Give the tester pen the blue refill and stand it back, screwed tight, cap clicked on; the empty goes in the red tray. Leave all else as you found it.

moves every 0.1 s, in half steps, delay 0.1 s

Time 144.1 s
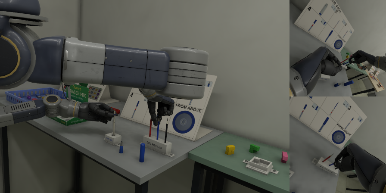C513 R516572464507599509564489576000t516542624i517551625m506544570r490540562l479540556e518515364 L475572474583509445446493416000t515463624i516447625m506456572r490460564l479461558e354584438

Rt500504499i501496499m500500497r500501498l500501498 Lm500500497r500500497
R500500498 Lm500500497r500500497l501499497
Rm500500499 Lm500500497r500500497
Rt500505499i501494498
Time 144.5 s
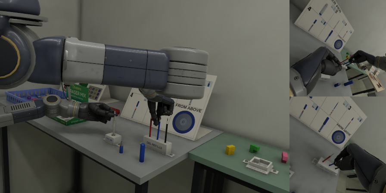C513 R517572464507599509564489576000t515541625i517552626m506544567r490541560l479541554e518515364 L475572474583509445446493416000t515462624i516446626m506456568r490460561l479460555e354584438

Rm500500501 Lm500500497r500499498l500500498
Rt500500499i500500499m500500502r500500501l500499501
Rt500494500i499507500m500500505r500500502l500500502
Rt500489500i498511500m500500505l500500503 Lm500499498r499499499l500499499
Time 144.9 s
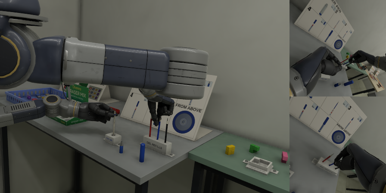C513 R517572464507599509564489576000t515540624i517553625m506544569r490541561l478540555e518515364 L475572474583509445446493416000t515462624i516446626m506456566r491459559l479460553e354584438

Ri498510500m500500505r500500502l500500503
Rr500500502
Rm500500503r500500502
Rm500500503r500500502l500499501
